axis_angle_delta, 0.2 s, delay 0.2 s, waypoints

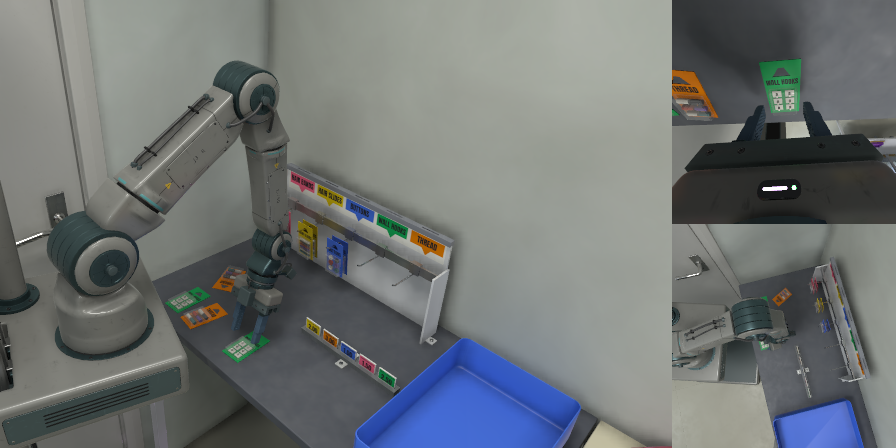R 356 72 46, -32 -12 -94, 36 -93 0, 55. Base. Camera -15 -847 906, 47 73 -50, 86 -50 8

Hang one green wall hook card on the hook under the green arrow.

position: 0.0 0.0 -2.6; rotation: 0.55 -0.83 -0.07 0.1
base: 0.0 0.0 0.0
